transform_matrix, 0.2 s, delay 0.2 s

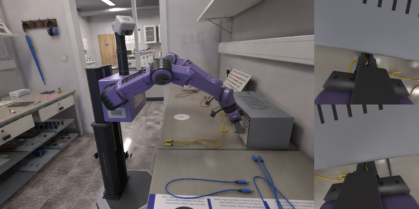R 696 -154 62, 42 2 -91, 4 -100 0, 11. L 685 74 62, 43 1 -90, 4 -100 0, 11. Base. Camera 450 -1011 486, -19 93 -31, 98 18 -6
right matrix: 0.908 0.039 0.417 0.696 0.036 -0.999 0.015 -0.154 0.418 0.001 -0.909 0.062; gripper: 0.011
left matrix: 0.900 0.036 0.434 0.685 0.033 -0.999 0.014 0.074 0.435 0.002 -0.901 0.062; gripper: 0.011
base: 0.000 0.000 0.000

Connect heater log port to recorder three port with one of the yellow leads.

right matrix: 0.911 0.040 0.411 0.694 0.038 -0.999 0.011 -0.154 0.411 0.005 -0.911 0.063; gripper: 0.023
left matrix: 0.901 0.036 0.432 0.685 0.033 -0.999 0.014 0.074 0.433 0.002 -0.902 0.063; gripper: 0.023
